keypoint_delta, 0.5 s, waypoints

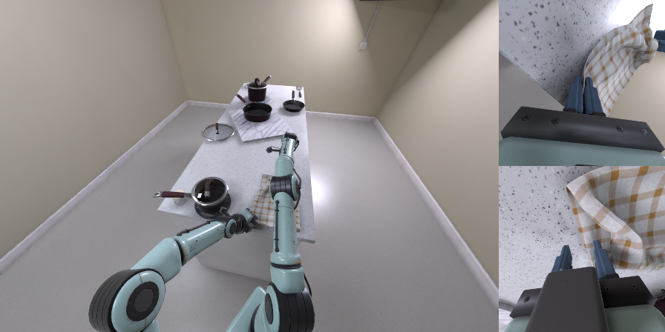R 178 680 657, -6 100 1, -20 0 -98, 40. L 19 702 383, 46 71 53, 57 -70 43, 7. Camera 1623, 0 69 72, 100 0 0

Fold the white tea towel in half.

R506527502496501486502501513 L500503500497506496502499500
